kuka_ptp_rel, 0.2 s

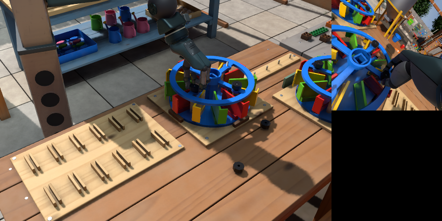R joints 64 44 119 -20 0, 299 -461 104, 0 -1 -100, 44 -90 1, 9, tips 6 29 123, 17 62 125, 6 45 78. Torso joints 724. Base. Camera -54 -1188 680, 26 72 -64, 94 -34 0

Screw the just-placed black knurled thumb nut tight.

PTP_REL {A1 -0.02, A2 0.06, A3 -0.08, A4 0.04, A5 0.01}
GRIP(12.1)
SET_thumb({thumb_x -3.1, thumb_y -18.3, thumb_z 4.9})
SET_index({index_x -3.2, index_y 17.9, index_z 4.6})
